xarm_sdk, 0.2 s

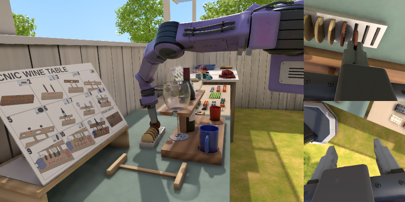R 430 -297 1125, 10 18 -98, 87 -50 -1, 70. L 593 228 839, -15 -9 -99, 53 -85 0, 5. Base. Camera -105 809 1153, 75 -62 -24, -64 -76 -5
right.set_servo_cartesian([430.2, -296.5, 1124.7, -179.6, -12.1, 59.9])
right.set_gripper_position(634)
left.set_servo_cartesian([592.6, 228.0, 838.6, -179.9, 9.8, 32.0])
left.set_gripper_position(42)
base.move(0.0, 0.0, 0.0)

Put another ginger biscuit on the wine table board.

right.set_servo_cartesian([429.8, -296.5, 1124.8, -179.6, -12.1, 59.9])
left.set_servo_cartesian([586.4, 226.9, 897.3, -179.9, 10.0, 32.0])
left.set_gripper_position(52)
